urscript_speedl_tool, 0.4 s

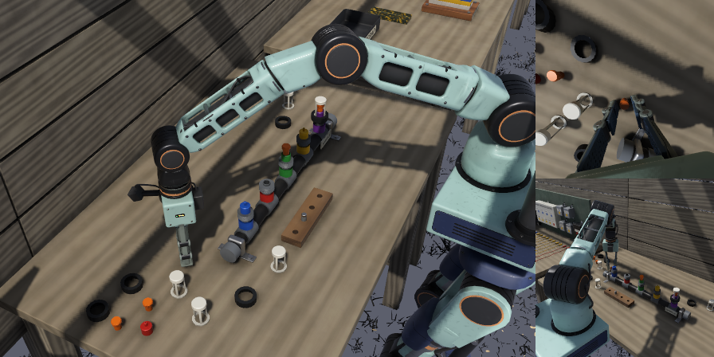R -189 973 891, 0 100 0, -22 0 98, 30. Base. Camera 1004, -1 65 76, 100 1 0

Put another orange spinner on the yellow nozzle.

speedl(in_tool([0.000, 0.001, -0.014, 0.00, 0.00, 0.00]), a=5)
rq_move(222)
set_base([0.000, 0.000, 0.000])
